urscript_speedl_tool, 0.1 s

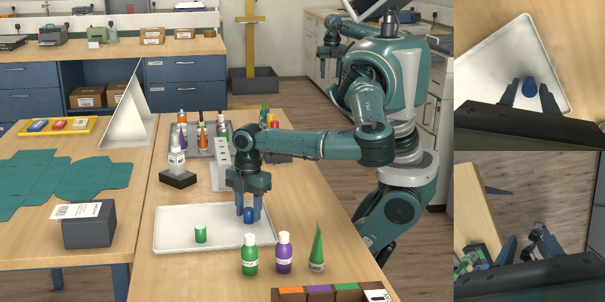R 409 459 2023, 0 100 0, 99 0 15, 52. L 40 621 1159, 0 100 0, 81 0 -59, 42. Base. Camera 650, -1 36 93, 100 2 0

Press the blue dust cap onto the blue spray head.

speedl(in_tool([0.000, 0.000, 0.000, 0.00, 0.00, 0.00]), a=5) # right
rq_move(134) # right
speedl(in_tool([0.000, 0.000, 0.000, 0.00, 0.00, 0.00]), a=5) # left
rq_move(158) # left
set_base([0.000, 0.000, 0.00])
